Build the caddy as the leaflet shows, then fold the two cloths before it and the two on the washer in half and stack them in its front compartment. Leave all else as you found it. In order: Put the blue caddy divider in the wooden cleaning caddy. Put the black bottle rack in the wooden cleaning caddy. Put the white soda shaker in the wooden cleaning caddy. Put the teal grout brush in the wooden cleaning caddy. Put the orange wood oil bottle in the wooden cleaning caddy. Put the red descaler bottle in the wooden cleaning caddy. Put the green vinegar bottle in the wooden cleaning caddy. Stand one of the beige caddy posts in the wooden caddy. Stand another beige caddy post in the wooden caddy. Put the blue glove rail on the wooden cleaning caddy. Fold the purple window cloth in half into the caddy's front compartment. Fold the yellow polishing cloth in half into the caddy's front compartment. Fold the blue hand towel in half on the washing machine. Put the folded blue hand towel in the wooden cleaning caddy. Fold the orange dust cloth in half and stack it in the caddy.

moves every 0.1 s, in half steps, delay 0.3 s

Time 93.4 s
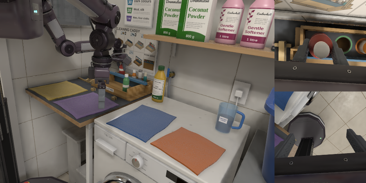C520 R474567415500600500520500402110e453473349 L479588614524593529577499437044e398541537

L497506496
L497506496
L498508498
L498508498
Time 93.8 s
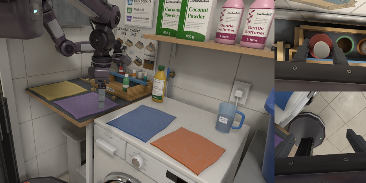C520 R474567415500600500520500402110e453473349 L479590615524593529577499437044e398541537

L498506498
L498506498
L498506498
L498506498
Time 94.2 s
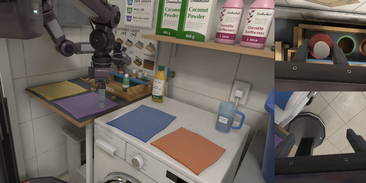C520 R474567415500600500520500402110e453473349 L479592614524593529577499437044e398541537

L498506498
L498504498
hold
hold
